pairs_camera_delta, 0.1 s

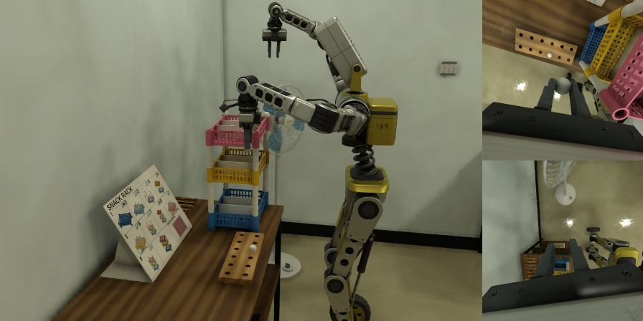R 155 -503 2221, 0 87 50, 100 -1 2, 27. L 24 -58 1642, 1 95 32, 14 -31 94, 26. Base. Camera 867, -1 -95 -32

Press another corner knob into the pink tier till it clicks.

R: position x=+0 y=+0 z=+0 | L: position x=+9 y=-45 z=+20 rotation rx=+0.1 ry=-4.1 rz=-1.3 grip=-26 | base forward=+0 left=+0 turn_left=+0.0
